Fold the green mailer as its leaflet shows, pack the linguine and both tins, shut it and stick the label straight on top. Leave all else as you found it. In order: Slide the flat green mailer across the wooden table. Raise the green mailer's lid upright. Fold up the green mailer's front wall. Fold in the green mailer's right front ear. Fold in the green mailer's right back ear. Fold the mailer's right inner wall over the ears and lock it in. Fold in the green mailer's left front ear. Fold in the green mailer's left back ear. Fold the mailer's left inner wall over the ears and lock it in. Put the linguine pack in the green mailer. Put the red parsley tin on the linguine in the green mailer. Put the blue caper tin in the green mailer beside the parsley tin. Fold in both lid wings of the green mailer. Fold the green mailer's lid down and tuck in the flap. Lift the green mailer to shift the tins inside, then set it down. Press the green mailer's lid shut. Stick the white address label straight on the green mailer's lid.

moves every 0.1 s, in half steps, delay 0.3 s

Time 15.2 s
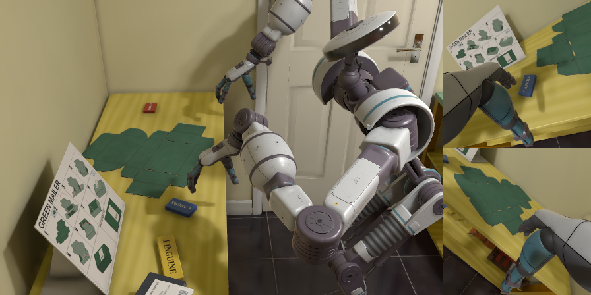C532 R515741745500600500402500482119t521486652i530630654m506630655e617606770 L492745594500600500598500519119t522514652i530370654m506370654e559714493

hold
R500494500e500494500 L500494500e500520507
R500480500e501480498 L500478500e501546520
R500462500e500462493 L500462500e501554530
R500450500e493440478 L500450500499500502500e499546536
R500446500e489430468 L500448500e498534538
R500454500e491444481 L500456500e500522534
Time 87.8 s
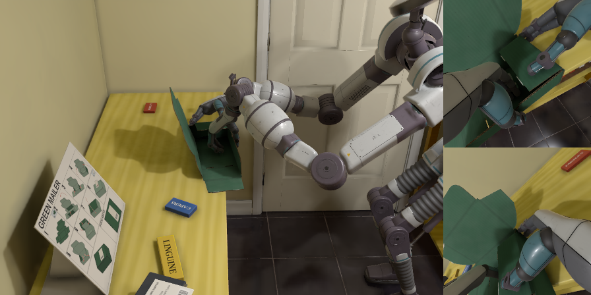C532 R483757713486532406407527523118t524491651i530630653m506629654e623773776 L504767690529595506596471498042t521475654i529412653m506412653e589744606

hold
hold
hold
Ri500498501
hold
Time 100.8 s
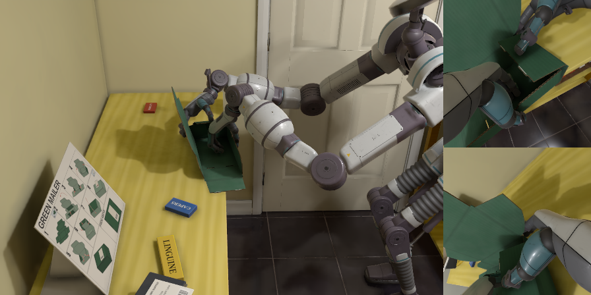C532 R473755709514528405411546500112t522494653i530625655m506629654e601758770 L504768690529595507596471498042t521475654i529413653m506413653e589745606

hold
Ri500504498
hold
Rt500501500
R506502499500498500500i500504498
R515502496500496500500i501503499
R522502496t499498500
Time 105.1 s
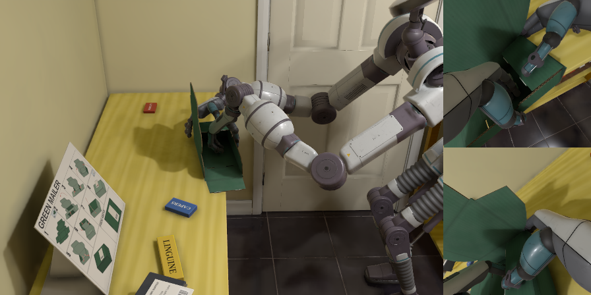C532 R481758708503531405404526505112t522492653i530620655m506628654e614769771 L504768690529595507596471498042t521475654i529413653m506413653e589745606

Ri500496501
Ri500496501
hold
hold
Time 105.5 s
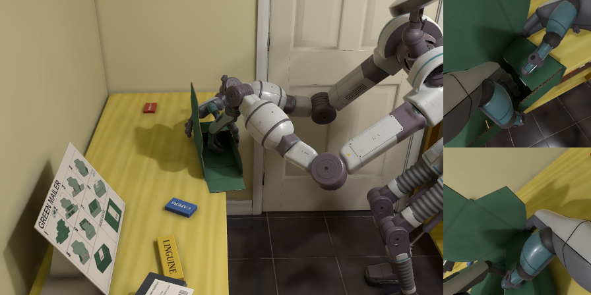C532 R481758708503531405404526505111t522492653i529619656m506628654e614769771 L504768690529595507596471498042t521475654i529413653m506413653e589745606

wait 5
Rt499502500
hold
hold
Rt499503500
Rt498502500
hold
hold
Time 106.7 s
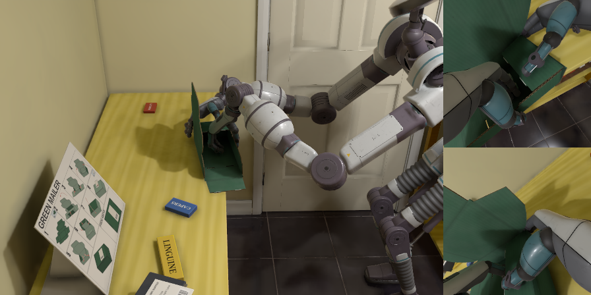C532 R481758708503531405404526505111t522491652i529617656m506628654e614769771 L504768690529595507596471498042t521475654i529413653m506413653e589745606

Ri501498500
hold
Ri501499500
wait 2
Rt499502500i500498500
hold
Ri500498501
Ri500498501 L502508501t500495499i501498501m500498501
L506486502t501486497i501504500m500501500
L508460503499500502500t502475494i501511498m500505499
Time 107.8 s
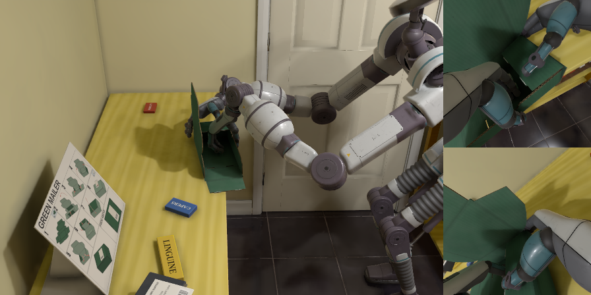C532 R481758708503531405404526505110t522492652i530616656m506628654e614769771 L504768690529595507596471498042t521475654i529413653m506413653e589745606

L509430504497500515500t503473492i500516496m500508498
L510416502496500527500t503478493i500511497
L505416503496500534500t504477493i500510498m500508499
Rt496501500i499496501 L492430504499496533500i500507499m500507499
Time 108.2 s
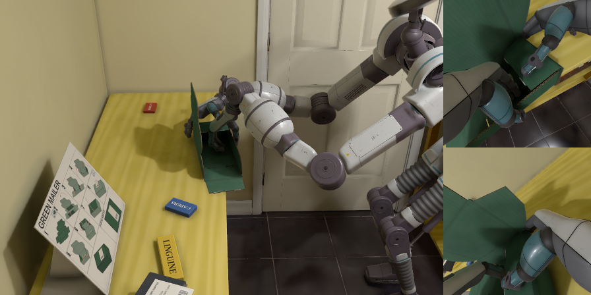C532 R480758708503531405404526505110t523492652i530617656m506628654e614769771 L505763690528596506596472498026t521464652i530419653m506415653e588743605

L471452506505488531500t506479494i500506499m500507499
L451472507512484528500t507478493i500505499m500506499e500500500
R507506490t492500500i500491502 L444484507513484524500t508480494i500501500m500503500e500502503
R501500498500500500500t489498499 L507502500498502496500t510478494i500498501m500501501e499500502
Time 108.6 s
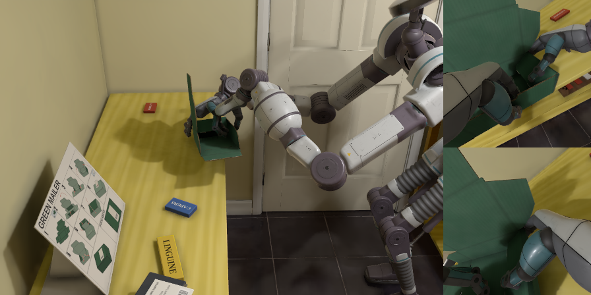C532 R480757709503531405404527506110t526494652i529620656m506628654e613768771 L505748690505600504600494501009t517458651i530432650m506425651e589742602

Rt487497499i501485503 L527506500
Rt488498499i501486503 Lt509476494i500501501m500502501
Rt491500499 Lt506482495m500502500
Ri500488502 Lt506482495i500503500m500502500
